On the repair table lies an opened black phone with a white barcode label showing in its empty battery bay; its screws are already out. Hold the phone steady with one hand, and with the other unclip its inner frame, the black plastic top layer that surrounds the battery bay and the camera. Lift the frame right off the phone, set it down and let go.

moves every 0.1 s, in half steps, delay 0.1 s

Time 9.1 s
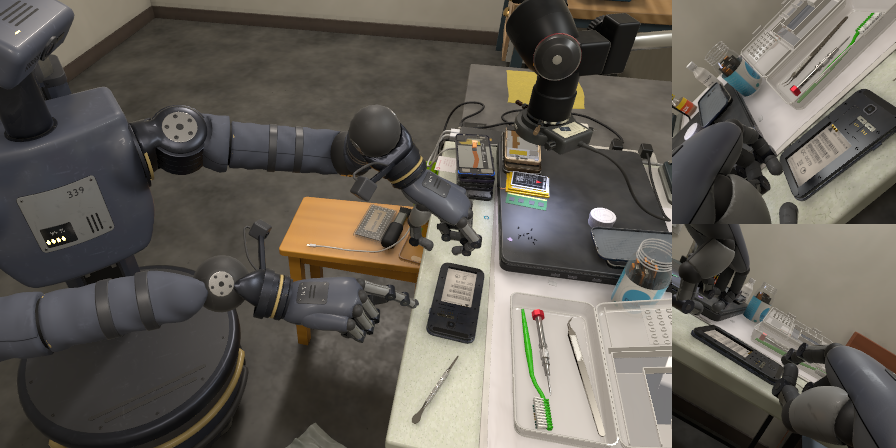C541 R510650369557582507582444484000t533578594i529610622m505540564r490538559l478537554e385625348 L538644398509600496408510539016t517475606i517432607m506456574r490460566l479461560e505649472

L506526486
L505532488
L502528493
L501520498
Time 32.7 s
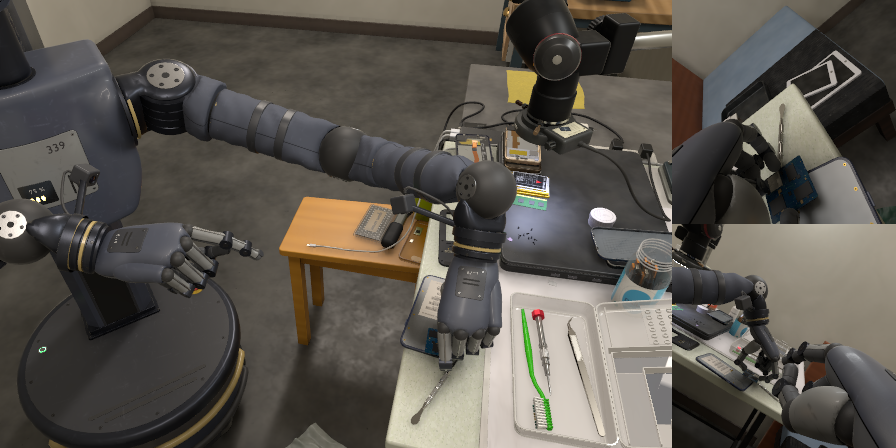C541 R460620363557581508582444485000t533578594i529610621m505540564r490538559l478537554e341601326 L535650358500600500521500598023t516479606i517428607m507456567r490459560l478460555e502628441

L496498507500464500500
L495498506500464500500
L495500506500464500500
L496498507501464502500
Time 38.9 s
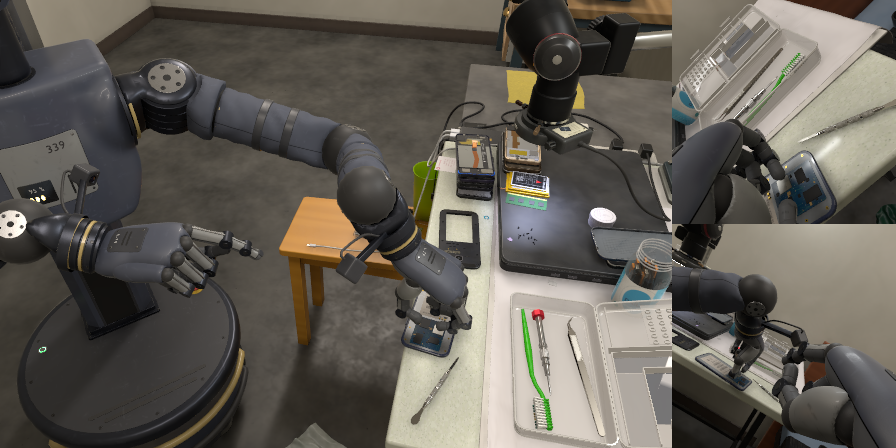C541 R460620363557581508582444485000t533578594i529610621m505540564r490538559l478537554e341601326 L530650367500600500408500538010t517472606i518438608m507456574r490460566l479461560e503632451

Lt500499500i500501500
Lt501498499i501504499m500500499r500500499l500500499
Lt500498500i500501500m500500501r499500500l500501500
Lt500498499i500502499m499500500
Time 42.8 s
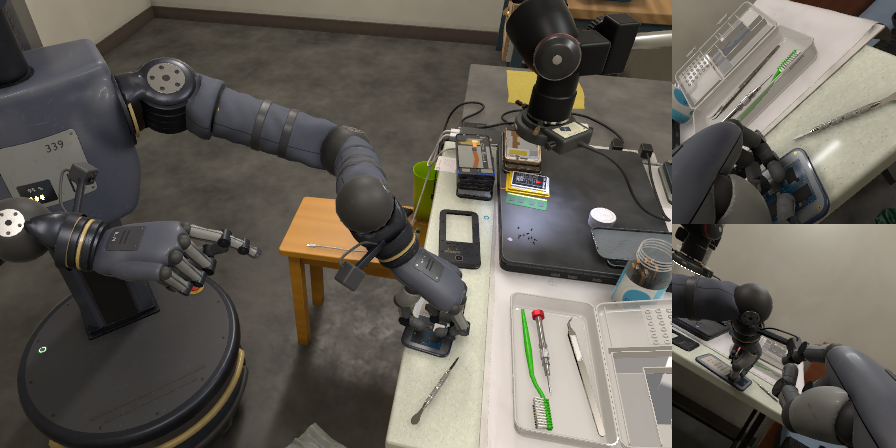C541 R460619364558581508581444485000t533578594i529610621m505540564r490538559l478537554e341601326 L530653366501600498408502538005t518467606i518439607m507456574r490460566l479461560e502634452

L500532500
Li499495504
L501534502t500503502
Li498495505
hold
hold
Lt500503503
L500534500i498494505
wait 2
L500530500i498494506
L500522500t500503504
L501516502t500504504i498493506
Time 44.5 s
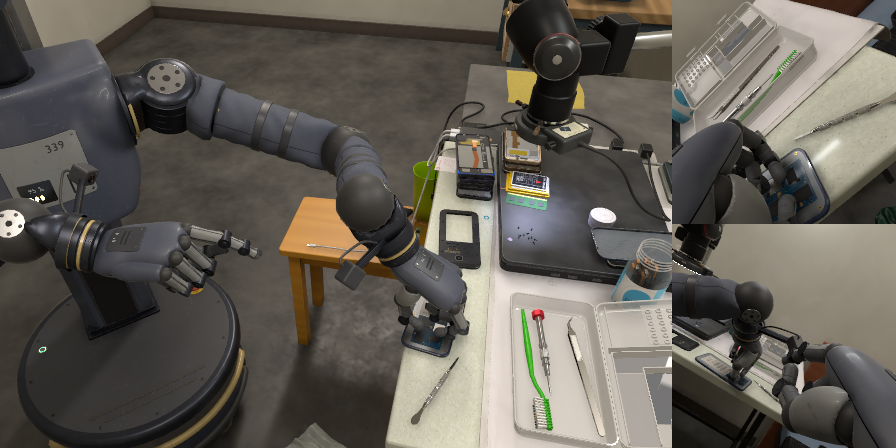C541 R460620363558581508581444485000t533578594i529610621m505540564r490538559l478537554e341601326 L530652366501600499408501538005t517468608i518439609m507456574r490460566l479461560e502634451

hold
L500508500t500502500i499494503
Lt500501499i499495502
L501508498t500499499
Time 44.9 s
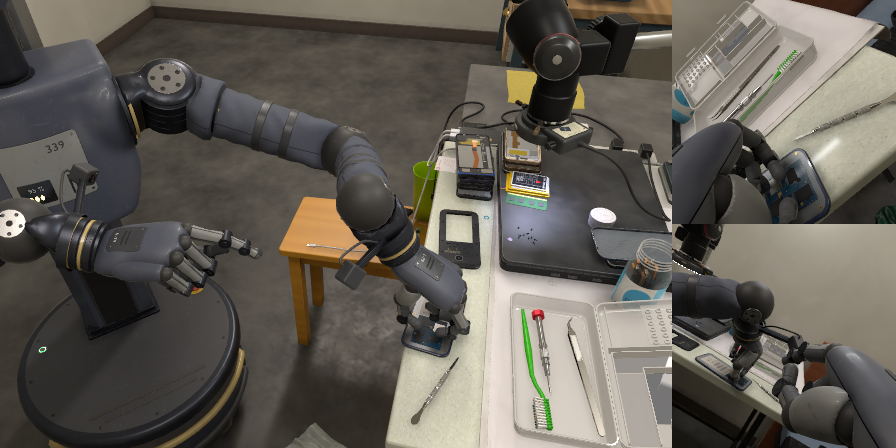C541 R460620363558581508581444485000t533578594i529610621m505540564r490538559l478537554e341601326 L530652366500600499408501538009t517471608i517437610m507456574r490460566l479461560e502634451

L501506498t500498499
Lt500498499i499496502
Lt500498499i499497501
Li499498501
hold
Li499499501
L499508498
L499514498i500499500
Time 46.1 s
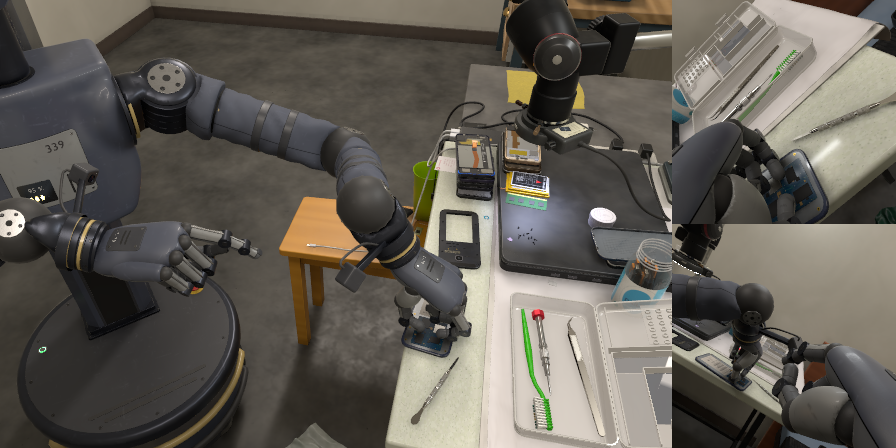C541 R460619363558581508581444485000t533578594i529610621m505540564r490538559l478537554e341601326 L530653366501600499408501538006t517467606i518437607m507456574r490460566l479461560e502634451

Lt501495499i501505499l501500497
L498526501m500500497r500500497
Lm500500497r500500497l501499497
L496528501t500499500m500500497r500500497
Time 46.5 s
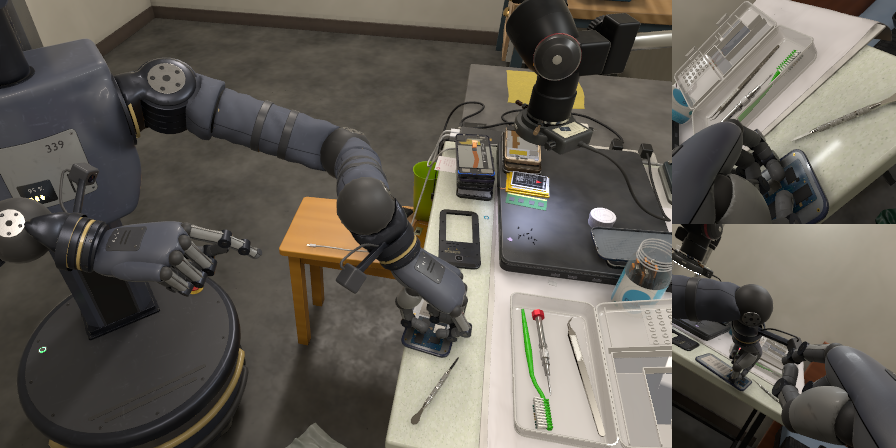C541 R460620363558581508581444485000t533578594i529610621m505540564r490538559l478537554e341601326 L530653366501600498408502538002t518464604i518439605m507456571r490460563l479461557e502635451

hold
Lm500500497r500500497l500500498
hold
Lt500499501m500500497r500499497l500500498
hold
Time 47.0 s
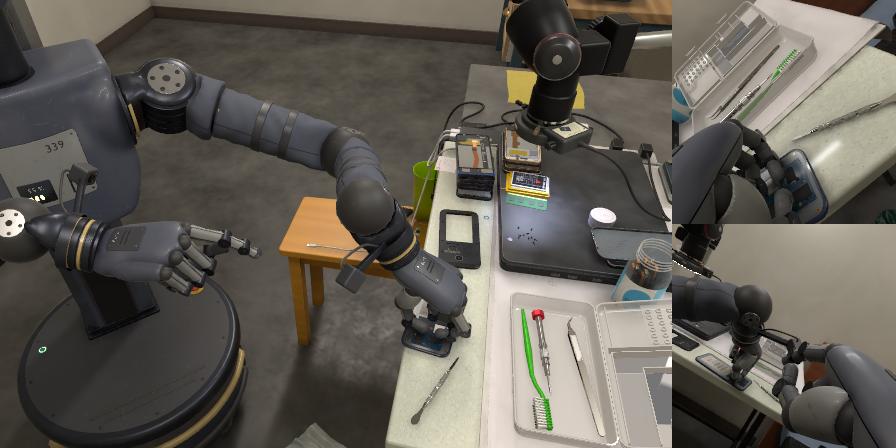C541 R460619363558581508581444485000t533578594i529610621m505540564r490538559l478537554e341601326 L530654366501600498407502538001t518464603i519440604m507456567r490460559l479460554e502635451

L498526499i500503501m500500497l500499498
L498522499
L498518501m500499498r499499499
L500514500i500502502l500499499
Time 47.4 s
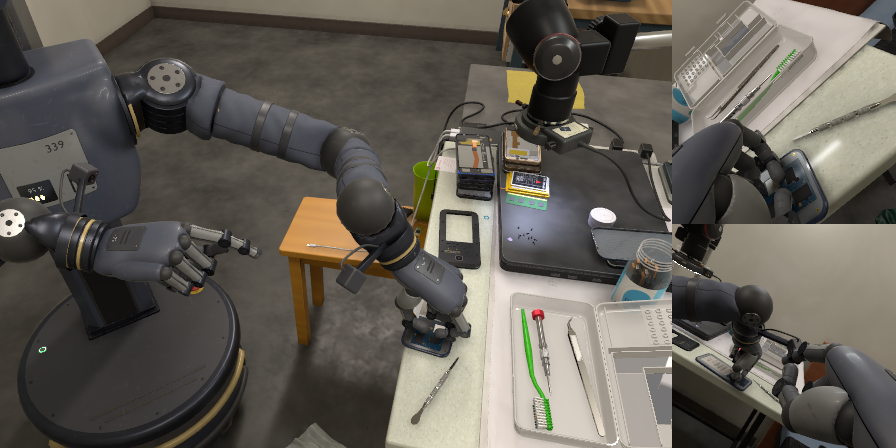C541 R460620363558581508581444485000t533578594i529610621m505540564r490538559l478537554e341601326 L530654366501600498407502538000t518463603i519441604m507456563r490459557l478459552e502635451

L500510500t500500501i500501502r500498499
L498504501t500502501m500500501r500499500l500500501
L498490501t500503502i500498502m500500502r500500501
L496470501t499510503i498491503m500501505r500501502l501501504
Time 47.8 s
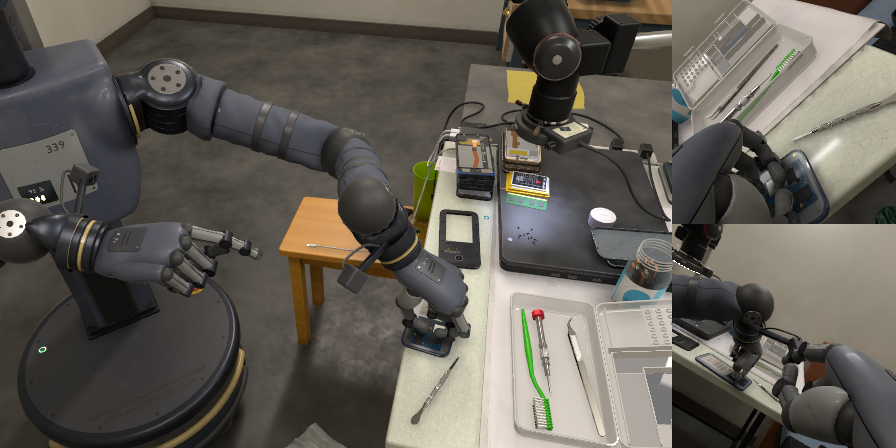C541 R460620363557581508581444485000t533578594i529610621m505540564r490538559l478537554e341601326 L530653366500600499408500538000t518464604i519441606m507455563r490457556l478459551e502634451

L490448507t498515504i498483502m500502508r500501505l501503504
L475432520t497516502i497483500m499501509r500501508l500501504
L458428535t499512501r500501506
L443434548t499506499i499496500r500501504l500500502e510474520
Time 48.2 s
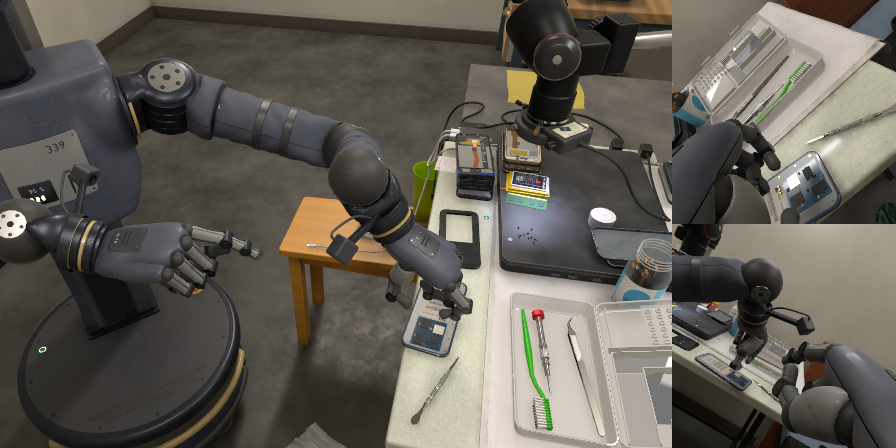C541 R460620363557581508582444485000t533578594i529610621m505540564r490538559l478537554e341601326 L528643368500600500408500538022t516478608i516426608m506457571r490459562l478461556e503631450

L436444552i500499500e512468534
L438458552t500501499l501500502e512456534
L449474540e510462533
L466488527e505476524
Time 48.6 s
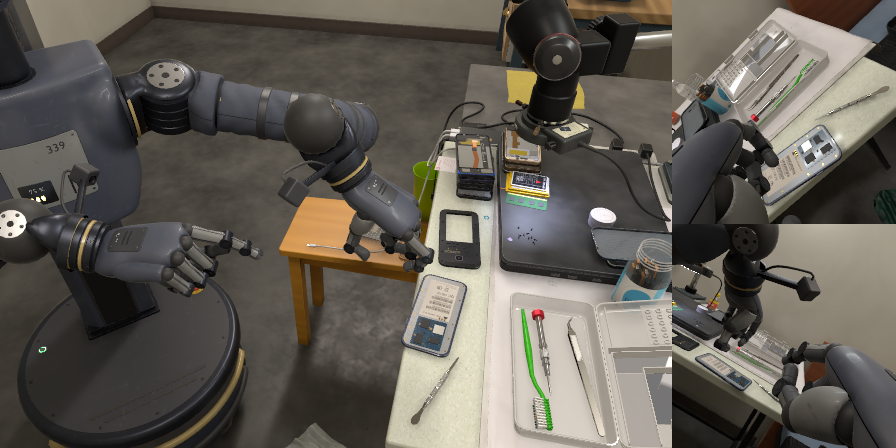C541 R460620363557581508582444485000t533578594i529610621m505540564r490538559l478537554e341601326 L515631378501600499408501538030t515484607i516422607m506457574r490460566l478461558e505624456

L484496515l500500501e502490514
L493500506e501496504
hold
hold
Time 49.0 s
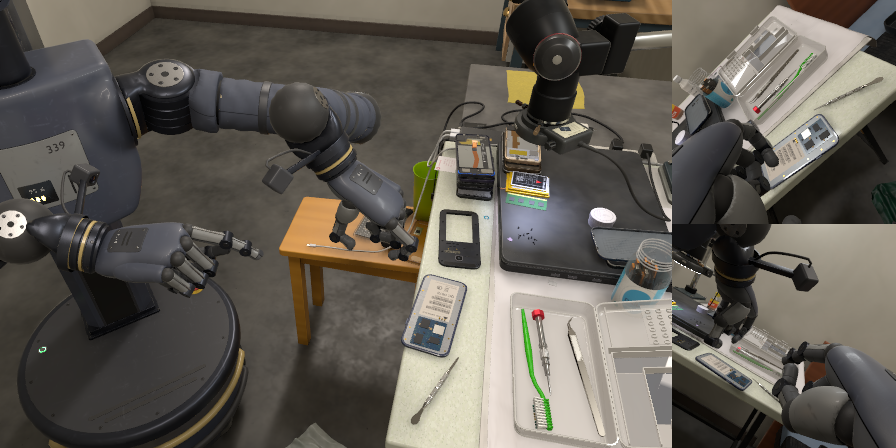C541 R460620363557581508582444485000t533578594i529610621m505540564r490538559l478537554e341601326 L510629382500600500408500538031t516485607i516422607m506457574r490460566l479461559e506621459

hold
hold
hold
hold
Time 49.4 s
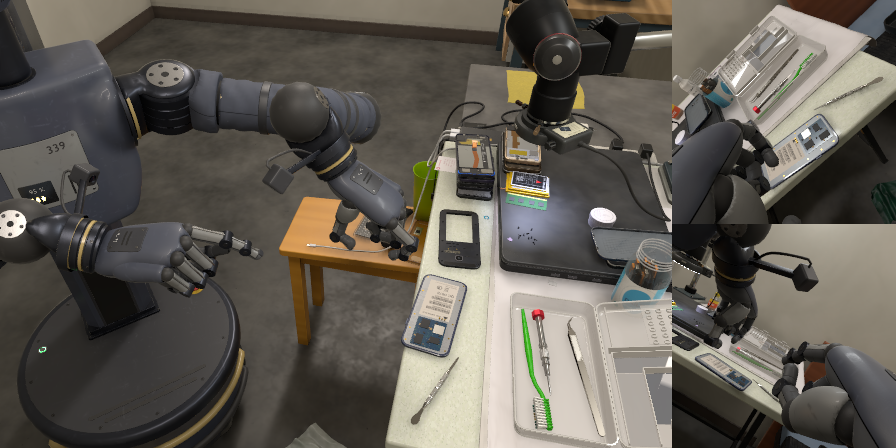C541 R460620363557581508581444485000t533578594i529610621m505540564r490538559l478537554e341601326 L510629382500600500408500538031t516485607i516422607m506457574r490460566l479461559e506621459

hold
hold
hold
hold
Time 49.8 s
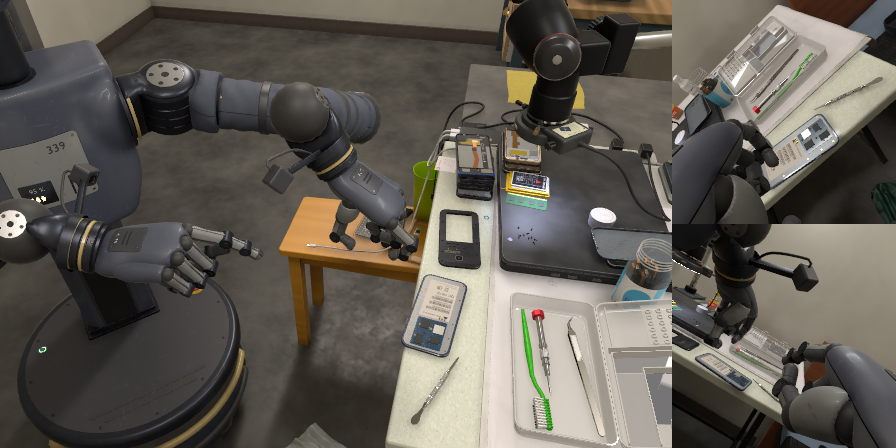C541 R460620363557581508581444485000t533578594i529610621m505540564r490538559l478537554e341601326 L510629382500600500408500538031t516485607i516422607m506457574r490460566l479461559e506621459

done
